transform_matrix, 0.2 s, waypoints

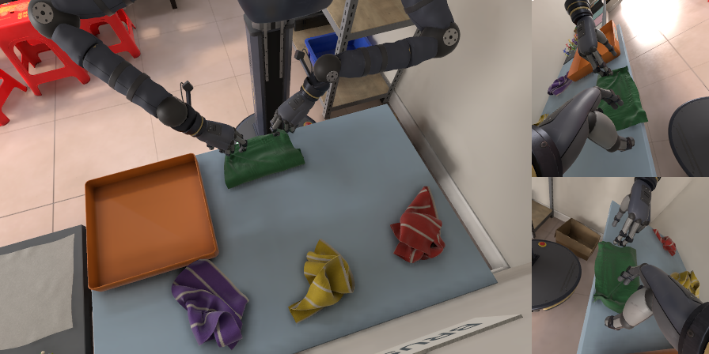R 305 -261 60, -4 0 -100, 30 95 -1, 75, tips 15 2 125, 23 92 125, 6 92 125, -10 40 66, -22 39 59. L 283 -59 60, -5 0 -100, -26 97 2, 66, tips 15 -6 124, 23 -87 125, 6 -88 125, -10 -41 66, -21 -39 59. Base. Camera 829 -262 847, -44 10 -89, 28 96 -3
right matrix: -0.952 0.303 -0.043 0.305 0.303 0.953 0.004 -0.261 0.042 -0.009 -0.999 0.060; gripper: 0.075; thumb: 0.015 0.002 0.125; index: 0.023 0.092 0.125; middle: 0.006 0.092 0.125; ring: -0.010 0.040 0.066; little: -0.022 0.039 0.059
left matrix: -0.964 -0.261 -0.054 0.283 -0.262 0.965 0.003 -0.059 0.051 0.017 -0.999 0.060; gripper: 0.066; thumb: 0.015 -0.006 0.124; index: 0.023 -0.087 0.125; middle: 0.006 -0.088 0.125; ring: -0.010 -0.041 0.066; little: -0.021 -0.039 0.059
base: 0.000 0.000 0.000

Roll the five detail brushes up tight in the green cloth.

right matrix: -0.905 0.425 -0.033 0.317 0.425 0.905 0.009 -0.263 0.034 -0.006 -0.999 0.064; index: 0.023 0.091 0.125; little: -0.021 0.040 0.058
left matrix: -0.915 -0.401 -0.054 0.297 -0.402 0.916 0.004 -0.057 0.048 0.025 -0.999 0.064; index: 0.023 -0.088 0.125; little: -0.022 -0.039 0.060
